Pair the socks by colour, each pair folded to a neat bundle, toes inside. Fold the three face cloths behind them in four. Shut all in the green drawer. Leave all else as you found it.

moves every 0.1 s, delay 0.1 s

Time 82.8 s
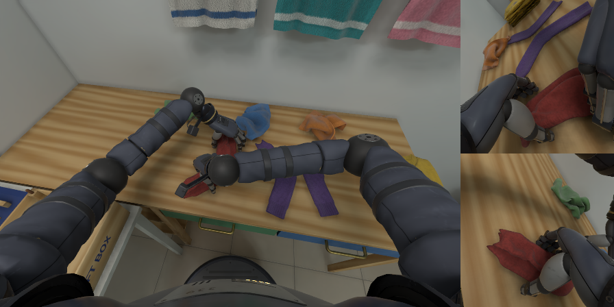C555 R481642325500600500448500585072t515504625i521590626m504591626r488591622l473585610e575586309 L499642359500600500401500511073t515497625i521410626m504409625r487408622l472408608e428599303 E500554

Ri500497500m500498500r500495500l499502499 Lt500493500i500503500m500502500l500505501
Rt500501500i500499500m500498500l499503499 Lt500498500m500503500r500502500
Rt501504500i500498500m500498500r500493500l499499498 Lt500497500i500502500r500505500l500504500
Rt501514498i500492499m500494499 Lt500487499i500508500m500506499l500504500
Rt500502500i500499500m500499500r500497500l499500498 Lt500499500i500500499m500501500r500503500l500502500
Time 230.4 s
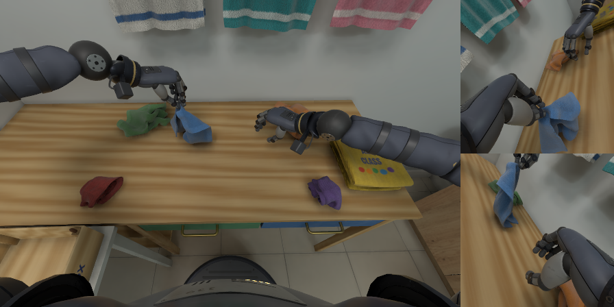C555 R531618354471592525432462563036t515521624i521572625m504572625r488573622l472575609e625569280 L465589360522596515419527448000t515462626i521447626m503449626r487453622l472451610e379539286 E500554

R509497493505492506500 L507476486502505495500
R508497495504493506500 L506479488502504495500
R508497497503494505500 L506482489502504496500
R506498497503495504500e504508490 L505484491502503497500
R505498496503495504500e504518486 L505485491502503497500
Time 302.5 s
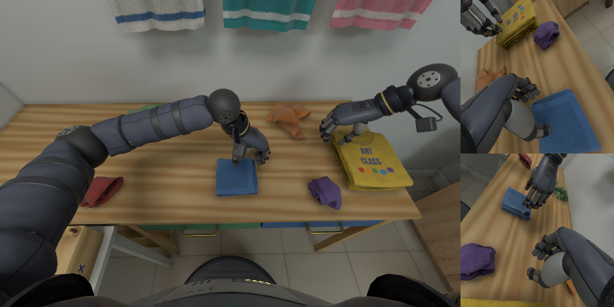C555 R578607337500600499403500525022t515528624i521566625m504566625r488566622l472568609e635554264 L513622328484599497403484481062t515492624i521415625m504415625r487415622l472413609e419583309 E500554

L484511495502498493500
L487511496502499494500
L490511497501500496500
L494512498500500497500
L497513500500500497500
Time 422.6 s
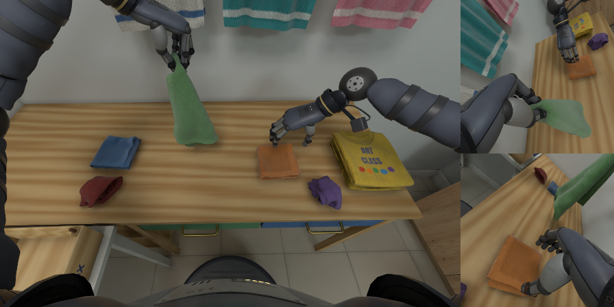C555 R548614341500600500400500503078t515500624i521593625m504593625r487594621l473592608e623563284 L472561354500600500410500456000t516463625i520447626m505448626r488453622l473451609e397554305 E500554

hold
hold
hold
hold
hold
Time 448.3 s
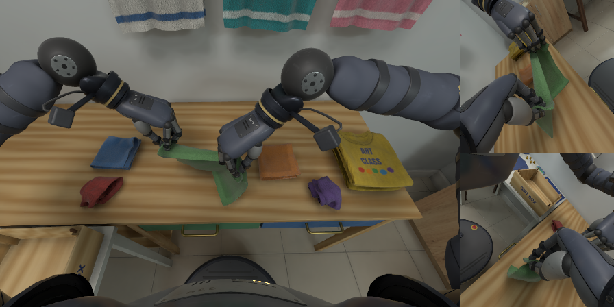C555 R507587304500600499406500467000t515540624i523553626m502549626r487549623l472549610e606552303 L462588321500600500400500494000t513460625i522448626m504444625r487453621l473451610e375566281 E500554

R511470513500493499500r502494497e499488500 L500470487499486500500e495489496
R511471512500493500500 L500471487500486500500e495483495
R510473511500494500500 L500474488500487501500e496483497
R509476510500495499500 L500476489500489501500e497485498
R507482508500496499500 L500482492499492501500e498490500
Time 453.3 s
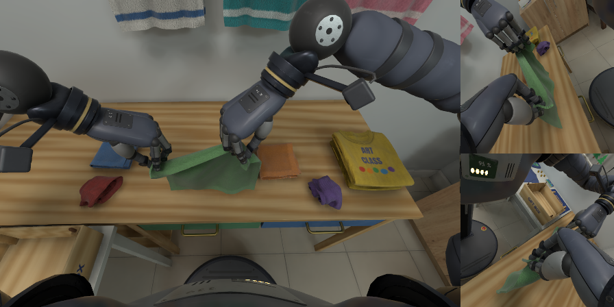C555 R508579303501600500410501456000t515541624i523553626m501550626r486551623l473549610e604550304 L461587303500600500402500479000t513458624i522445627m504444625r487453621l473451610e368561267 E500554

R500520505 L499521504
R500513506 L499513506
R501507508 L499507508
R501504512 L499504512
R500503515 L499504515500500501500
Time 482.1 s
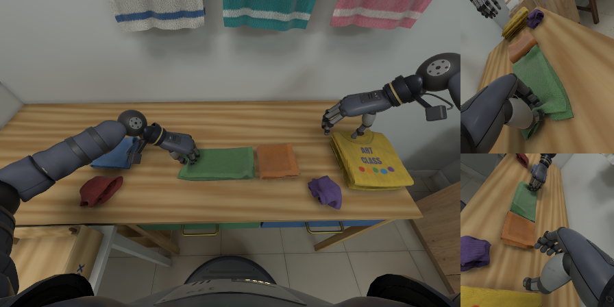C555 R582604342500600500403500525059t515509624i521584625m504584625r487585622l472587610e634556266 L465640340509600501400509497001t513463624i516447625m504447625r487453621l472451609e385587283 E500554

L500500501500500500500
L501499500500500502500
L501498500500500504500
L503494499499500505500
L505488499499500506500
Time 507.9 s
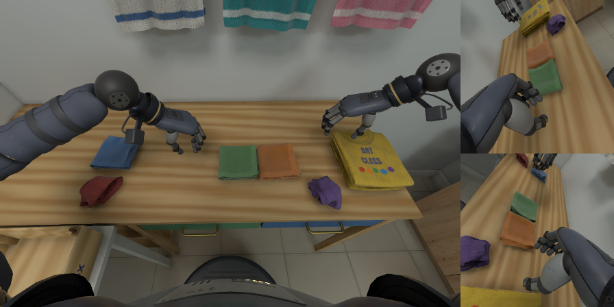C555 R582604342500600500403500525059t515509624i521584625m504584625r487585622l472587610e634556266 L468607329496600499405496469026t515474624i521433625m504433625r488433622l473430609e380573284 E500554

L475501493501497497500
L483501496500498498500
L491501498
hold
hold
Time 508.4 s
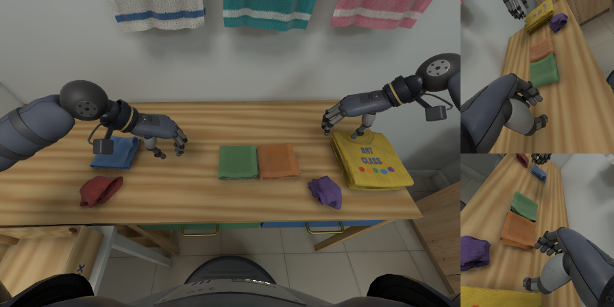C555 R582604342500600500403500525059t515509624i521584625m504584625r487585622l472587610e634556266 L460607327499600500406499466026t515474624i521433625m504433625r488433622l473430609e373571275 E500554

L491501504500500499500t500503500i500497500m500497500r500497500l500498500
L479503507t500511500i500489500m500489500r500490500l500489500
L468505511500501498500t500512500i500488500m500488500r500490500l500489500
L461507513501501498500i500492500m500492500r500492500l500492500
L457507515501501498500r500496500
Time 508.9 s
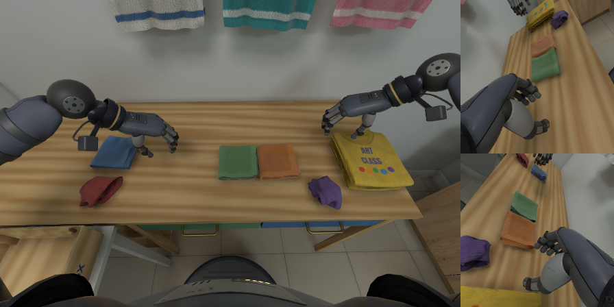C555 R582604342500600500403500525059t515509624i521584625m504584625r487585622l472587610e634556266 L448609331502600501406502467049t515485624i521421625m504421625r488422622l472419609e370569268 E500554

L457507515501501498500
L457507515500501498500
L457508515500501498500
L457508515501501499500
L457507515501501499500
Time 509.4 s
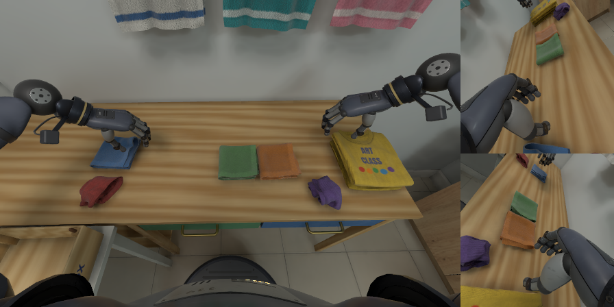C555 R582604342500600500403500525059t515509624i521584625m504584625r487585622l472587610e634556266 L425613339506600502405506469050t515486624i521421625m504421625r488420622l472418609e367567262 E500554

L457507515501501498500e500499501
L458507515501501498500e501499505
L458507515501501499500
L458509515500501498500
L459513515501502498500
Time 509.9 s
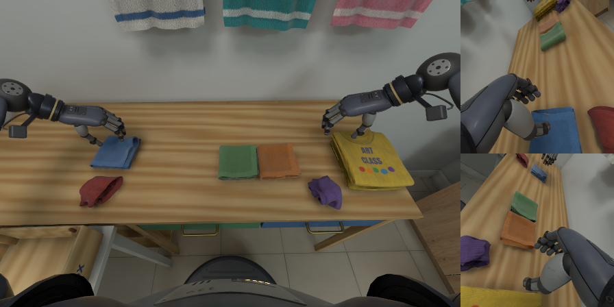C555 R582604342500600500403500525059t515509624i521584625m504584625r487585622l472587610e634556266 L402617347510599502405510471050t515486624i521421625m504421625r488420622l472418609e368568265 E500554

L461518515501502497500
L467522513501501497500
L473524511501501497500
L481520508501501497500
L487515506
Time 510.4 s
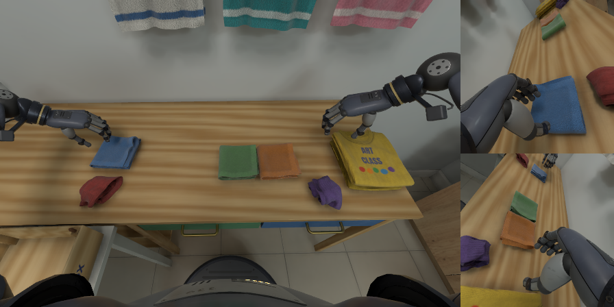C555 R582604342500600500403500525059t515509624i521584625m504584625r487585622l472587610e634556266 L387628354517599504405517474050t515486624i521421625m504421625r488420622l472418609e375575275 E500554

L493508503
hold
hold
hold
L500503500500501500500
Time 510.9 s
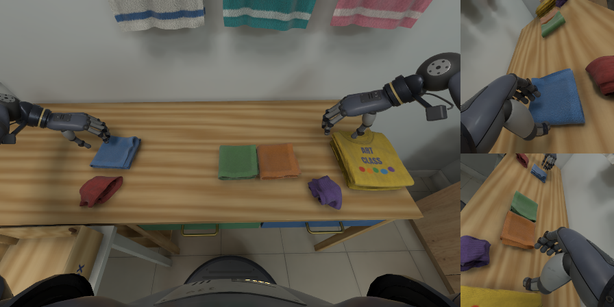C555 R582604342500600500403500525059t515509624i521584625m504584625r487585622l472587610e634556266 L385630355517599504405517474050t515486624i521421625m504421625r488420622l472418609e376576277 E500554

L500507499501502500500
L500512499501504500500
L499514498500505500500
L500514499500505500500
L500513499500504500500
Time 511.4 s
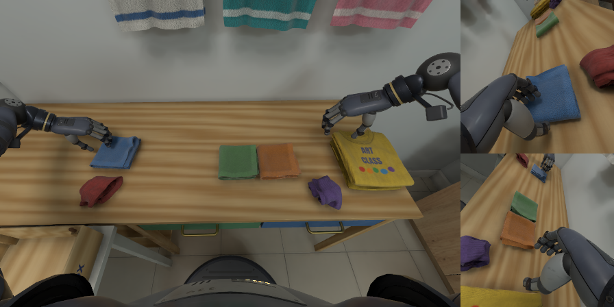C555 R582604342500600500403500525059t515509624i521584625m504584625r487585622l472587610e634556266 L385635354517598504404518481050t515486624i521421625m504421625r488420622l472418609e379578280 E500554

L500510499500503500500
L500507498500502500500
L500504499
hold
hold
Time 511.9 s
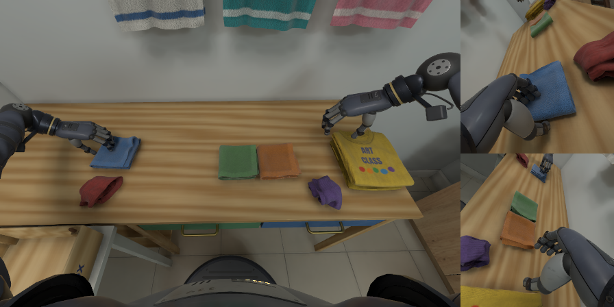C555 R582604342500600500403500525059t515509624i521584625m504584625r487585622l472587610e634556266 L385639354518598503403518484050t515486624i521421625m504421625r488420622l472418609e381579282 E500554

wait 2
L500501500
L500503500
L501503500
L501503500
hold
L500502500i501499500
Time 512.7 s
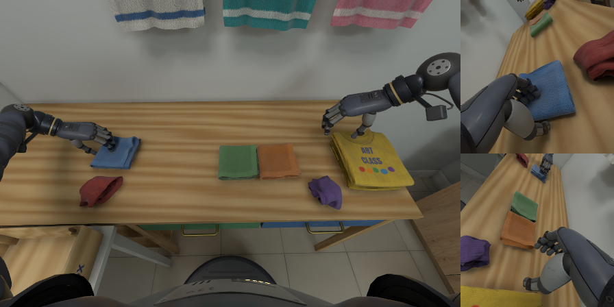C555 R582604342500600500403500525059t515509624i521584625m504584625r487585622l472587610e634556266 L385640354518598503403518484050t515486624i521421625m504421625r488420622l472418609e381580282 E500554

L500502500
hold
Lt500500501m500499501
hold
Lr500499499
Li500500501m500499500
L501503500t500495500i500505501m500505500r500505500l500506500
L502503500i500505500r500505501
L503503500i500506500m500505500l500505500
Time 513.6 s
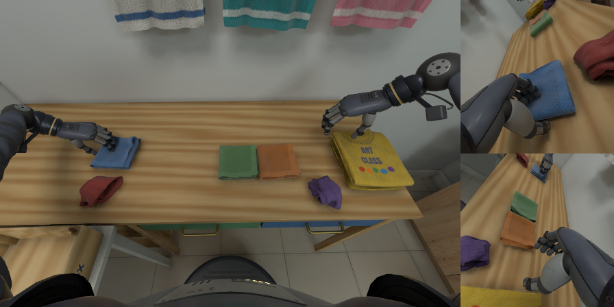C555 R582604342500600500403500525059t515509624i521584625m504584625r487585622l472587610e634556266 L385640354518598503403518484045t515483625i521423626m504424626r488423622l472423609e381580282 E500554

L503502500t500495500i500507500m500506500r500505500l500505500
L503502500t500495500i500506500m500505500r500506500l500505500
L503503500t500495500i500507500m500505500r500506500l500505500
L502503500t500495500i500508500m500505500r500505500l500505500
L502503500t500495500i500508500m500505500r500506500l500505500
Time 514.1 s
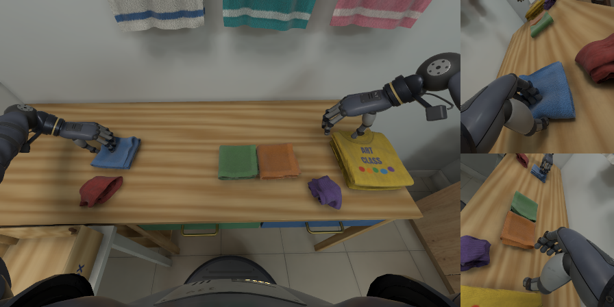C555 R582604342500600500403500525059t515509624i521584625m504584625r487585622l472587610e634556266 L387640354518598504403518484031t515477625i521431626m504431625r488431622l472430609e381580282 E500554

L502503500t500494500i500509499m500505500r500506500l500505500
L502503500t500494500i500510499m500505500r500506500l500505500
L502503500t500493499i500509499m500505500r500506500l500505500
L502503500t500493499i500503499m500505500r500506499l500505500
L502504500t500493499m500505500r500507499l500505500
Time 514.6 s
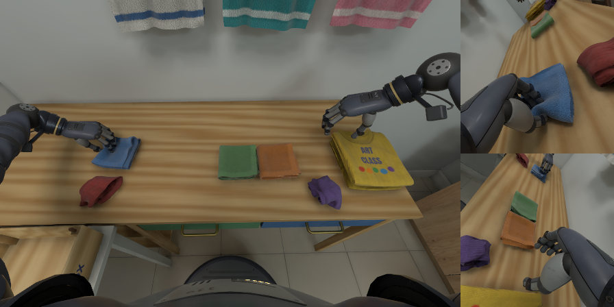C555 R582604342500600500403500525059t515509624i521584625m504584625r487585622l472587610e634556266 L389639355518598504403518484019t515471625i522438626m504438625r487439622l472439609e380580281 E500554

L502504500m500505500r500506499l500505500
L503503500t500498499m500505500r500505500l501505500
L503503500m500505500r500505500l501505500
L502503500m500506500r500505500l500505500
L502503500m500506500r500506500l500505500
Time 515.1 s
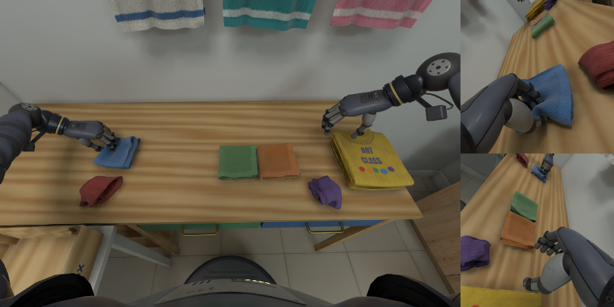C555 R582604342500600500403500525059t515509624i521584625m504584625r487585622l472587610e634556266 L390639355518598504403518484017t514473625i521440625m504443626r487447622l472447609e380581281 E500554

Lt501492498i499502499m500502499r500501499l500501500
L500504499t502480494i499508497m500504497l500498500
Lt503469489i499513495m501506496
Lt504469488i499515495m501508497
Lm501508497
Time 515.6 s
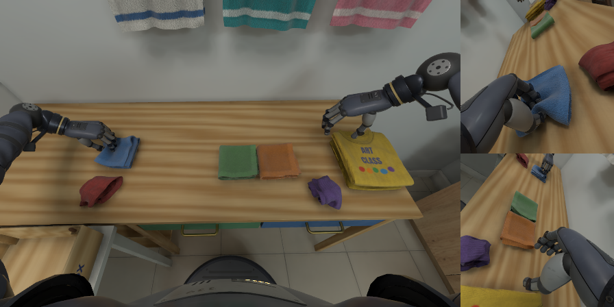C555 R582604342500600500403500525059t515509624i521584625m504584625r487585622l472587610e634556266 L390639355518598504403518484008t515466623i520442624m504444625r487447621l472446609e380581280 E500554

Lr500501500
Lt504472488i500515494m500510496r500502500l500501500
L501497500
L503491500
L506482500499501501500t504471488m501511496
L509472500r500502500l500501500
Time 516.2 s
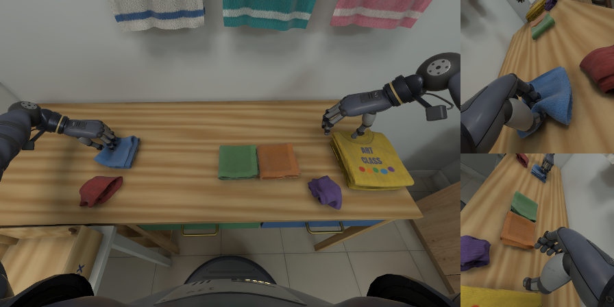C555 R582604342500600500403500525059t515509624i521584625m504584625r487585622l472587610e634556266 L392637354517598503403518484007t515465624i521443625m504444626r487448622l472447609e379579279 E500554

L512465500i499515494
L514465499499501500500i499516494
L517466499t503471487l501501500
L520468499500502500500m500512495r501501500
L524472498500503500500t503470487
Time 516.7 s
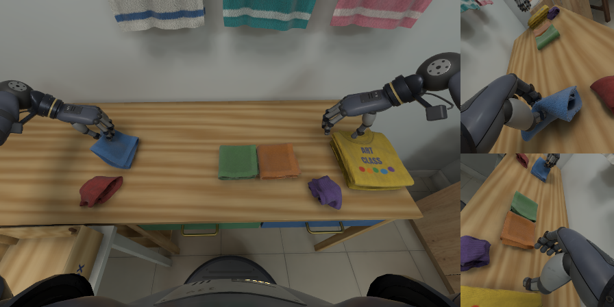C555 R582604342500600500403500525059t515509624i521584625m504584625r487585622l472587610e634556266 L399619354516599502402517486007t516465624i522443625m505444626r487450622l472448609e375574276 E500554

L528477497500503500500r500502500l500501500e497492499
L532483496500503500500i498516494
L535490496500503500500
L537496496500503499500
L537498496500503499500i498516493m500512494l500501500
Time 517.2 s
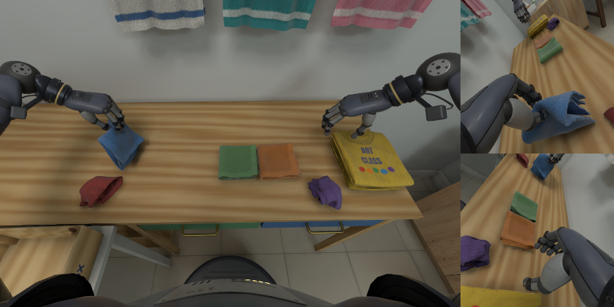C555 R582604342500600500403500525059t515509624i521584625m504584625r487585622l472587610e634556266 L415610352516599501402516491007t516466624i522444626m505445626r487451622l473449609e375573276 E500554

L537498495500504500500t503469486
L537498495500504500500
L535499496499503500500
L532500496499503499500e506502509
L527499497500503499500
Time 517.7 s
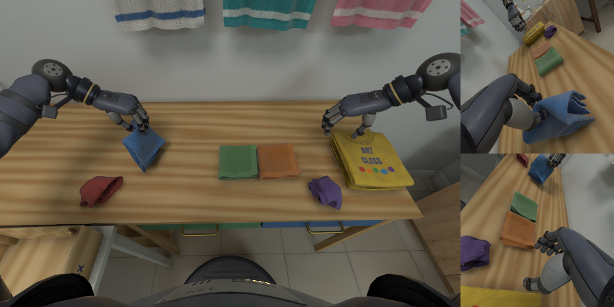C555 R582604342500600500403500525059t515509624i521584625m504584625r487585622l472587610e634556266 L434609350516599500401516497007t517466624i523444625m505445626r487451622l472450609e378575280 E500554

L520499497
L513499498500501500500
hold
hold
hold
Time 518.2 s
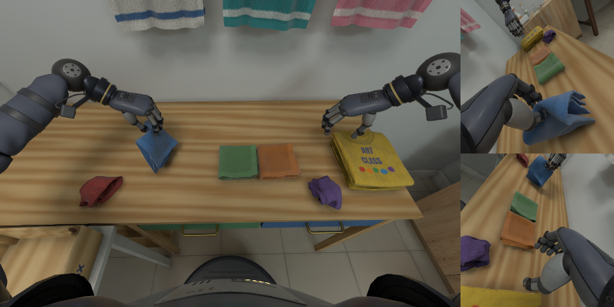C555 R582604342500600500403500525059t515509624i521584625m504584625r487585622l472587610e634556266 L442609349517599499401517500007t517466624i523444625m505445626r487451622l472450609e379576282 E500554

hold
hold
hold
hold
hold
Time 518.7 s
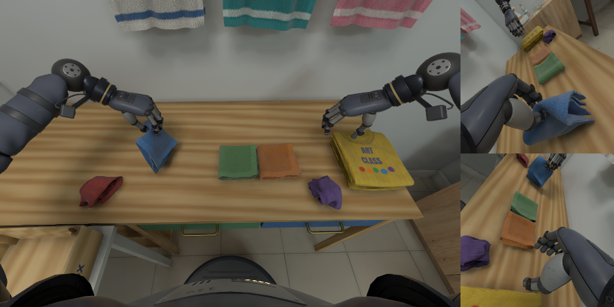C555 R582604342500600500403500525059t515509624i521584625m504584625r487585622l472587610e634556266 L442609349517599499401517500007t517466624i523444625m505445626r487451622l472450609e379576282 E500554

hold
hold
L499494501
L497488503
L496484504501500500500
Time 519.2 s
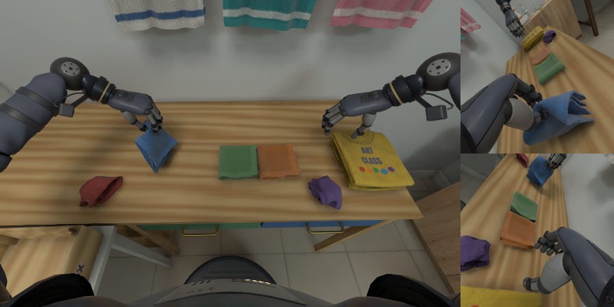C555 R582604342500600500403500525059t515509624i521584625m504584625r487585622l472587610e634556266 L442606350517599499401517500007t517466624i523444625m505445626r487451622l472450609e379575282 E500554

L496484504
L496484504
L497486503500499500500
L498491502
L499497501500500500500
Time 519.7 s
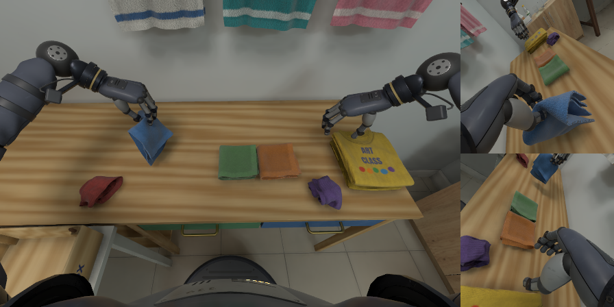C555 R582604342500600500403500525059t515509624i521584625m504584625r487585622l472587610e634556266 L440599351517599500401517499007t517466624i523444625m505445626r487451622l472450609e379573284 E500554

L500499500
hold
hold
hold
B497500500
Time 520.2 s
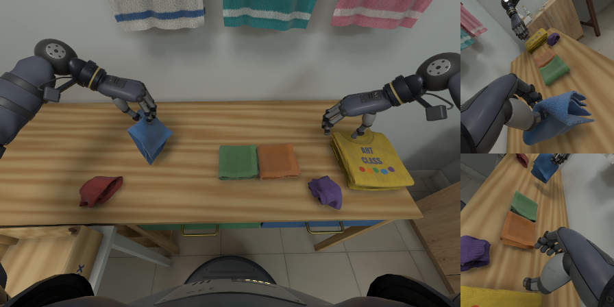C555 R582604342500600500403500525059t515509624i521584625m504584625r487585622l472587610e634556266 L440599351517599500401517499007t517466624i523444625m505445626r487451622l472450609e379573284 E500554

B485500500
B470500500
R500497495501500500500 B456500500
B449500500
R500498497 B449500500
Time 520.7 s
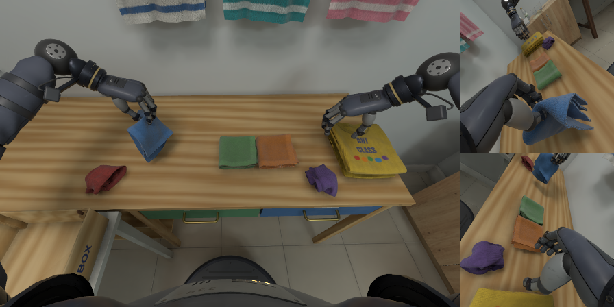C555 R582604342500600500403500525059t515509624i521584625m504584625r487585622l472587610e634556266 L440599352517599500401517500007t517466624i523444625m505445626r487451622l472450609e380573284 E500554

B457500501
B470500501
B486500500
hold
hold
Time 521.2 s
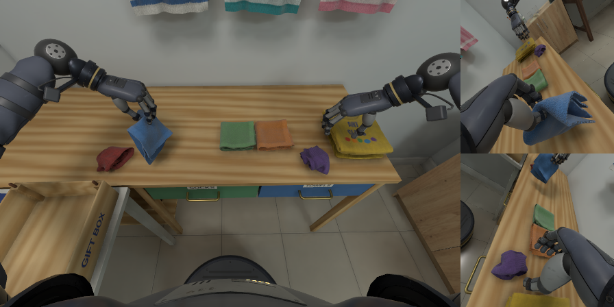C555 R582604342500600501403500525059t515509624i521584625m504584625r487585622l472587610e634556266 L440599352517599501401517499007t517466624i523444625m505445626r487451622l472450609e380573284 E500554

hold
hold
hold
hold
hold
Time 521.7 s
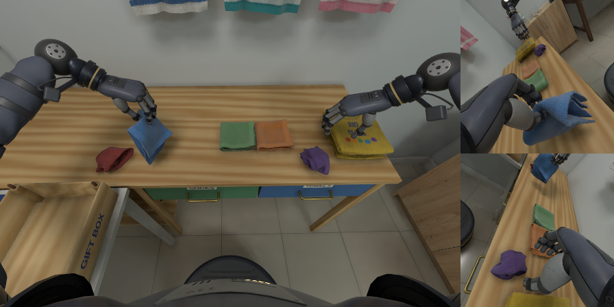C555 R582604342500600500403500525059t515509624i521584625m504584625r487585622l472587610e634556266 L440599352517599500401517499007t517466624i523444625m505445626r487451622l472450609e380573284 E500554

hold
hold
hold
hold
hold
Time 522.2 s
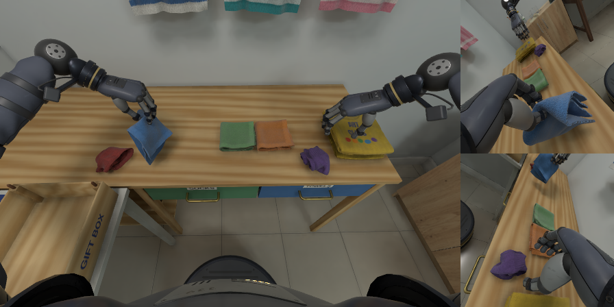C555 R582604342500600500403500525059t515509624i521584625m504584625r487585622l472587610e634556266 L440599351517599500401517499007t517466624i523444625m505445626r487451622l472450609e379573284 E500554

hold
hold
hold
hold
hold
